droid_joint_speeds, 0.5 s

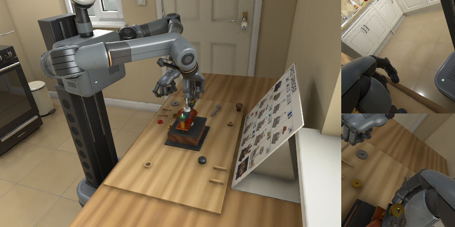R joints 99 50 -82 85 125 -67 -41, 593 -28 152, 1 -15 -99, -4 99 -15, 20, tips 16 29 123, 25 66 124, 6 66 125, -13 40 66. L joints 65 86 -62 136 123 -59 -54, 379 119 51, 0 1 -100, 33 94 1, 30, tips 17 -15 108, 27 -78 109, 6 -44 74, -13 -40 66. Torso joints 584. Base. Camera 1003 -778 610, -48 71 -52, 85 53 -7

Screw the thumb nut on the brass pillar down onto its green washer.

[0.63, 0.19, -0.86, 0.80, -1.18, 0.73, 2.64, 0.97, 0.001, 0.008, -0.003, -0.001, -0.007, -0.002, 0.000, -0.006, -0.002, 0.000, 0.000, -0.009, 0.00, 0.00, 0.00, 0.00, 0.00, 0.00, 0.00, 0.69, 0.000, 0.000, 0.000, 0.000, 0.000, 0.000, 0.000, 0.000, 0.000, 0.000, 0.000, 0.000, 0.000, 0.000, 0.000, 0.000]
